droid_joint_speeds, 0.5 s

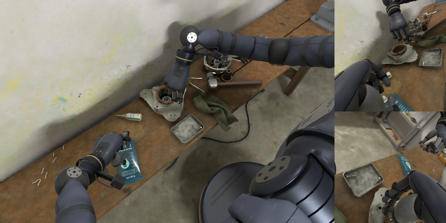R joints 50 7 -51 73 78 -86 -64, 491 60 89, -3 4 -100, -39 92 5, 2, tips 15 37 125, 24 55 126, 6 54 125, -10 40 64, -21 39 58. L joints 19 82 -40 100 137 -46 -66, 436 335 122, -2 -35 -94, -61 75 -27, 7, tips 18 -31 106, 18 -63 107, 6 -43 74, -10 -40 66, -21 -39 60. Torso joints 628. Base. Camera 137 405 783, 41 -33 -85, -66 -75 -3

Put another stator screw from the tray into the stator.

[0.12, -0.14, -0.02, -0.35, 0.08, -0.17, 0.02, 1.00, 0.000, 0.000, 0.000, 0.000, 0.000, 0.000, 0.000, 0.000, 0.000, 0.000, 0.000, 0.000, 0.000, 0.000, 0.000, 0.00, 0.00, 0.00, 0.00, 0.00, 0.00, 0.00, 0.92, 0.000, 0.000, 0.000, 0.000, 0.000, 0.000, 0.000, 0.000, 0.000, 0.000, 0.000, 0.000, 0.000, 0.000, 0.000, 0.000, 0.000, 0.000, 0.000]
